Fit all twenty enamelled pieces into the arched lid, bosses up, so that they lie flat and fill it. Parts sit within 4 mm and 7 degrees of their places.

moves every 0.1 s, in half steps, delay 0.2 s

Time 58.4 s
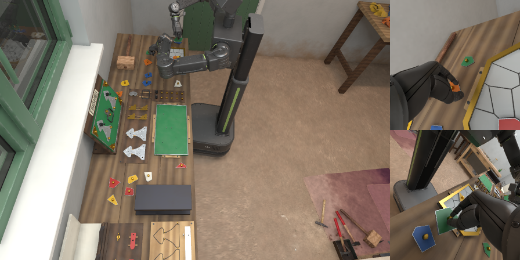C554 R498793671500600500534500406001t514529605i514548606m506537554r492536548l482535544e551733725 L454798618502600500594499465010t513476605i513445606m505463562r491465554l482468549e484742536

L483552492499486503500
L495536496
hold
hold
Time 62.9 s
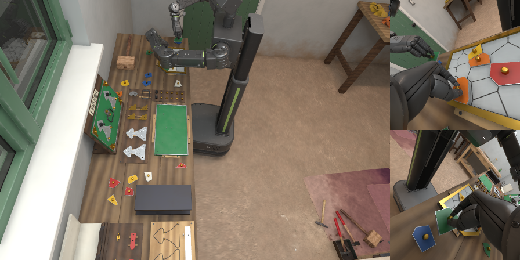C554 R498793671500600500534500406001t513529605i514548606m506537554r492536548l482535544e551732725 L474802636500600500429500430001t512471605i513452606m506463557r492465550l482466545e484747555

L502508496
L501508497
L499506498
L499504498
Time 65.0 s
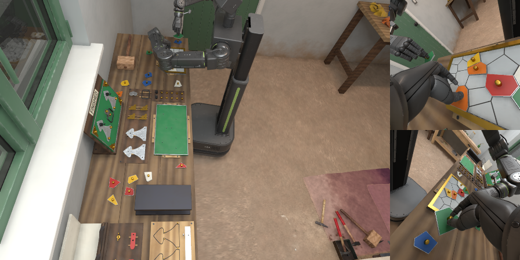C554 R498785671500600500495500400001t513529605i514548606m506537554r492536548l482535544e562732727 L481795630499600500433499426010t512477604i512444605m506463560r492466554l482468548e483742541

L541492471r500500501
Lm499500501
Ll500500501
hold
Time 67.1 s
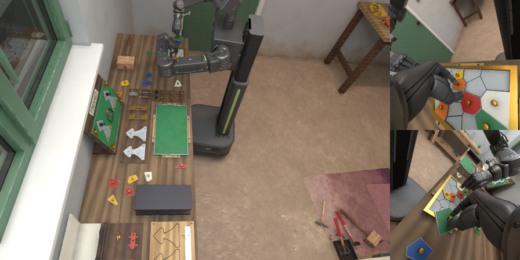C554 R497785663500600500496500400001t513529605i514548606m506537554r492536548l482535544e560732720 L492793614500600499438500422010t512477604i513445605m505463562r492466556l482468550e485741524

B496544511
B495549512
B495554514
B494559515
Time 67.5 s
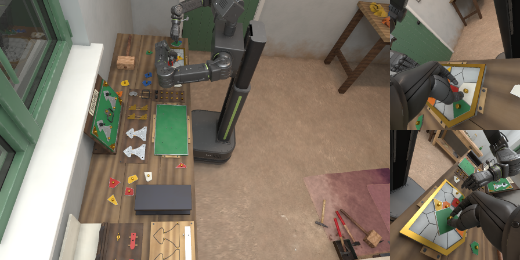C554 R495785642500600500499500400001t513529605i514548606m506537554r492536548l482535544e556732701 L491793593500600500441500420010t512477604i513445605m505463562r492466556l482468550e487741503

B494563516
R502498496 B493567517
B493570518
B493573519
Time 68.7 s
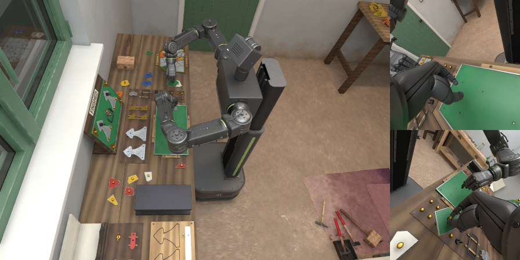C554 R495785535500600500516500401001t513529605i514548606m506537554r492536548l482535544e546732608 L499793486500600500455500411010t512477604i513445605m505463562r492466556l482468550e508741402

B493569518
B493565516
B494561515
B495557514
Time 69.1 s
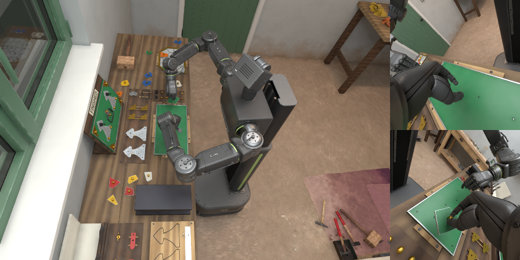C554 R499785503500600500521500402001t514529605i514548606m506537554r492536548l482535544e546732577 L505793454500600500459500409010t512477604i513445605m505463562r492466556l482468550e519741370

B495552514
B495547512
B496541511
B497535509
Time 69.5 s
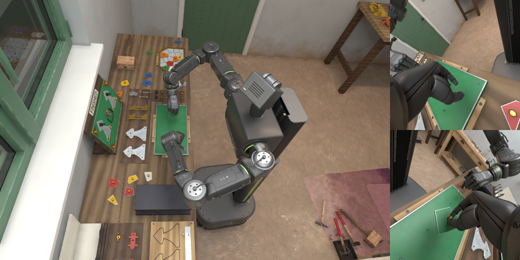C554 R502785481500600500524500403001t514529605i514548606m506537554r492536548l482535544e546732554 L510793432500600500462500407010t512477604i513445605m505463562r492466556l482468550e528741345

B498529508
B498523506
B499516504
B499509502
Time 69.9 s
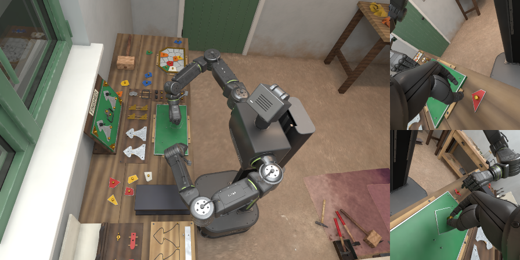C554 R505785465500600500526500404001t514529605i514548606m506537554r492536548l482535544e547732540 L514793417500600500464500407010t512477604i513445605m505463562r492466556l482468550e534741331

hold
hold
hold
hold
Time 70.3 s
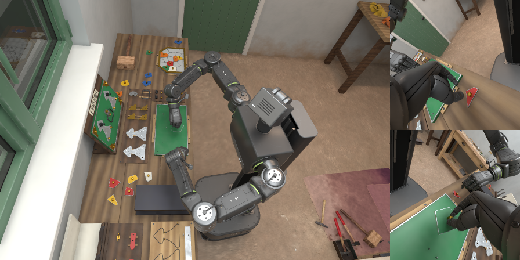C554 R505785464500600500527500404001t514529605i514548606m506537554r492536548l482535544e548732538 L515793416500600500465500406010t512477604i513445605m505463562r492466556l482468550e535741329

hold
R503498505500504500500
R502500522500512500500t500509497
R502504562500532500500
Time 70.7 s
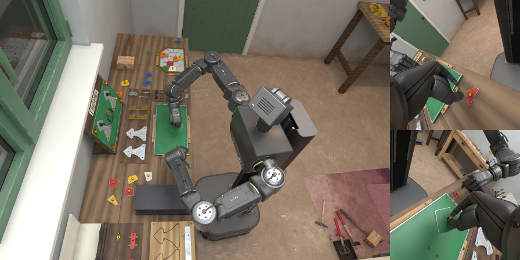C554 R505785464500600500526500404001t514529605i514548606m506537554r492536548l482535544e548732538 L515793416500600500465500406010t512477604i513445605m505463562r492466556l482468550e535741329

R502506604501554502500
R502510646501578502500
R504512676501594502500
R504514694500602500500e666510516
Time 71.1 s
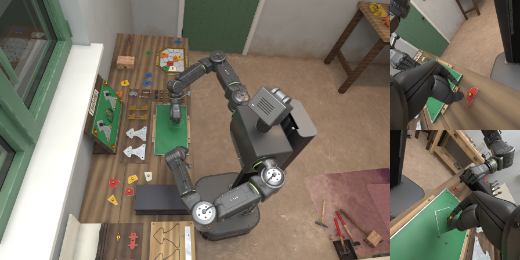C554 R505786477500600500503500400001t513529605i514548606m506537554r492536548l482535544e561732542 L514793416500600500465500406010t512477604i513445605m505463562r492466556l482468550e535741329

R504514703500606500500
R504516706502608499500
R505516705502608499500
R505516705502610499500
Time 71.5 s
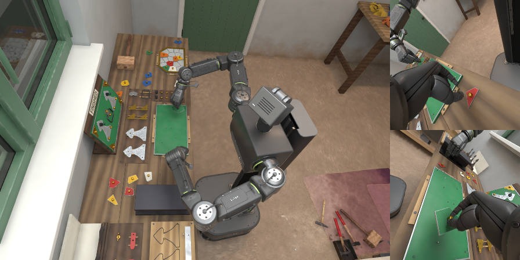C554 R505789512500600499444499417001t513529605i514548606m506537554r492536548l482535544e586733544 L515793416500600500465500406010t512477604i513445605m505463562r492466556l482468550e535741329

R505514708503610501500e557494489
R505514708503610501500e535492493
R503514709503610501500e517490497
R502516707503610501500
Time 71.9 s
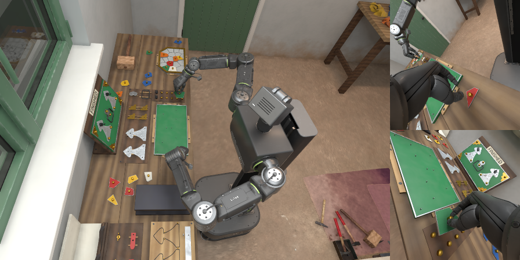C554 R505792544501600499408500462001t513529605i514548606m506537554r492536548l482535544e597732542 L515793416500600500465500406010t512477604i513445605m505463562r492466556l482468550e535741329

R502514707503610501500
R501514705503608501500
R502514703503608501500
R502514688503600501500
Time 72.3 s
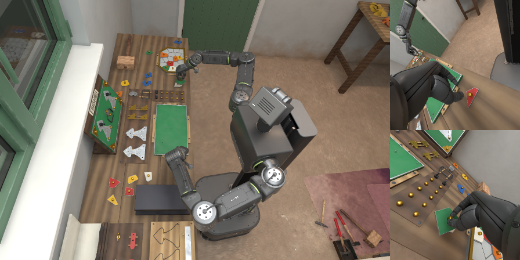C554 R506795576501600499402501519001t513529605i514548606m506537554r492536548l482535544e595730543 L515793416500600500465500406010t512477604i513445605m505463562r492466556l482468550e535741329

R500514666504590502500
R499516622505566501500
R499522580505544501500
R499524540
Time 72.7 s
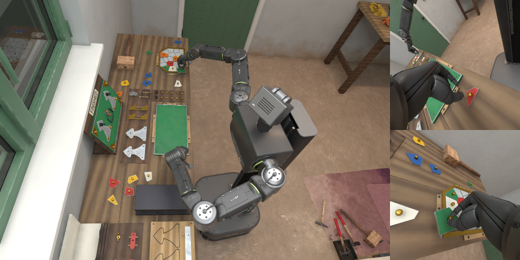C554 R506797599500600499418501558001t513529605i514548606m506537554r492536548l482535544e583729544 L514793416500600500465500406010t512477604i513445605m505463562r492466556l482468550e535741329

R499522517
R499516505
hold
R501502497
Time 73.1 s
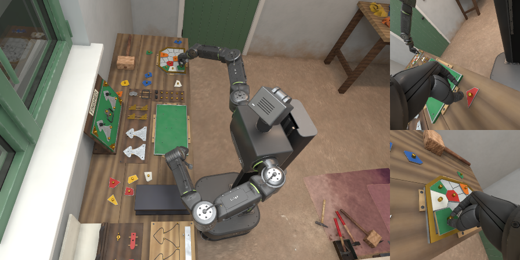C554 R506801604500600500424500565001t513529605i514548606m506537554r492536548l482535544e578730544 L515793416500600500465500406010t512477604i513445605m505463562r492466556l482468550e535741329

hold
hold
hold
R500498500505506504500
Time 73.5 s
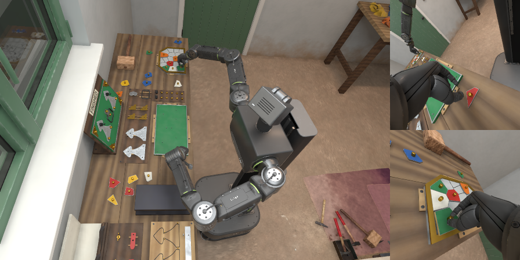C554 R506801604500600500424500565001t513529605i514548606m506537554r492536548l482535544e578730544 L515793416500600500465500406010t512477604i513445605m505463562r492466556l482468550e535741329

R499500498509510506500
R499502498
R501502497
R502504499504502502500
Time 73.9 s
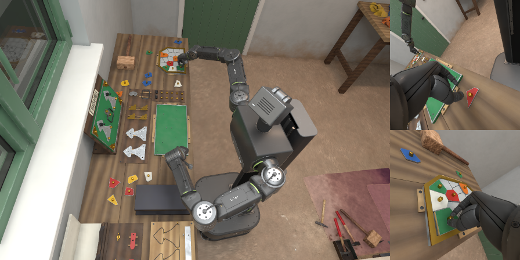C554 R506802604498600503427496568001t513529605i514548606m506537554r492536548l482535544e578729544 L515793416500600500465500406010t512477604i513445605m505463562r492466556l482468550e535741329

R501506497
R502506496
R504506495
hold
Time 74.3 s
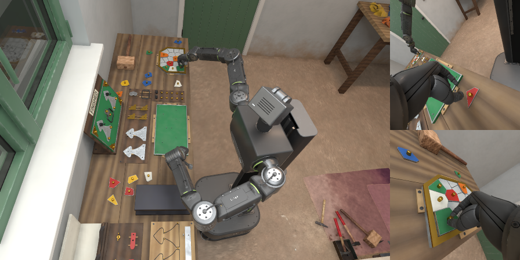C554 R506803604497600505427494568001t513529605i514548606m506537554r492536548l482535544e578729544 L515793416500600500465500406010t512477604i513445605m505463562r492466556l482468550e535741329

hold
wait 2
R503498498t500504499i500494498 L510498494
R503500498500498500500t500499500i500499500 L521498488
Ri500501500 L543500474
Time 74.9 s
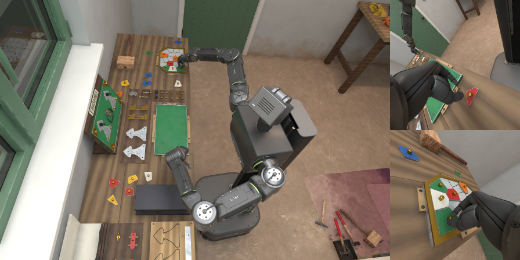C554 R506804604497600505427494568001t513529605i514548606m506537554r492536548l482535544e578729544 L515793416500600500465500406010t512477604i513445605m505463562r492466556l482468550e535741329

Rt500499500i500502500 L560500464
Rt500498500i500503500 L561500465
R502494496t500497500i500503500 L551498472502500499500
R502484496499500498500t500495499i499506499m500499502r500500501l500499501
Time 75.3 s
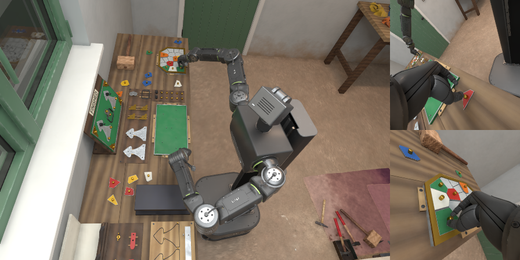C554 R506804604497600505427494568003t513527605i514550606m506537554r492536548l482535544e578729544 L521793412500600500465500406010t512477604i513445605m505463562r492466556l482468550e539740323

R500472493496500498500t500497499m500499504r500497503l501498503 L515500491
R494462471495494496500i499503500r500498504 L507500496
R487458440493486497500i500501500r500499502l500499502e532490499
R477466392493472497500m500500502r500500502l500500501
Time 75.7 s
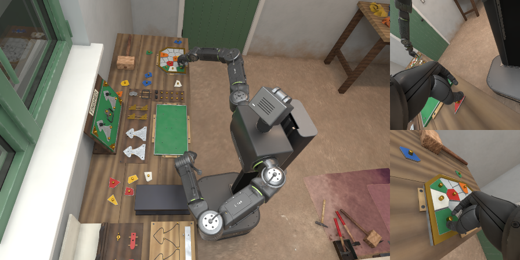C554 R506801603498600504426496568010t513523604i513556605m506536557r492534551l483533546e579728544 L525793410500600500465500406010t512477604i513445605m505463562r492466556l482468550e540741320

R469478353495460496500r500500502l500500501
R461488320496452498500t500500501m500500502l500500501
R457494302496446498500r500500502l500500501
R455496291497444499500m499500502r500500502l500500501e509496499
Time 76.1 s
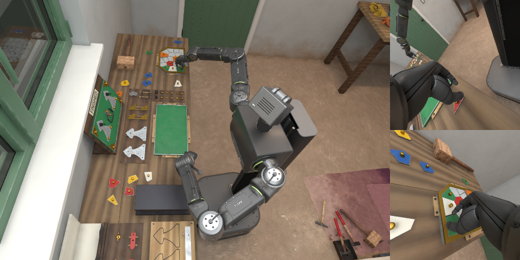C554 R502797588500600501418499557010t513523604i513556606m506536559r492534553l482533547e585726544 L525793410500600500465500406010t512477604i513445605m505463562r492466556l482468550e540741320

R455498288497444499500l500500501
R454498287498444501500m500500502l500500501
R453498288498442501500r500500501l500500501
R454498287498442501500m500501501l500500501
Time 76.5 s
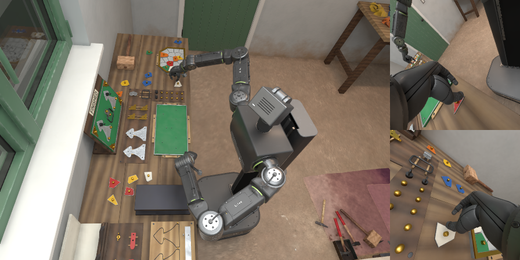C554 R494797557500600501405500531010t513523605i513556606m505536561r492534555l482533548e586725544 L525793410500600500465500406010t512477604i513445605m505463562r492466556l482468550e540740320

R454498287497442499500
R454498287497442499500
R454500287497442499500
R454500287498444501500
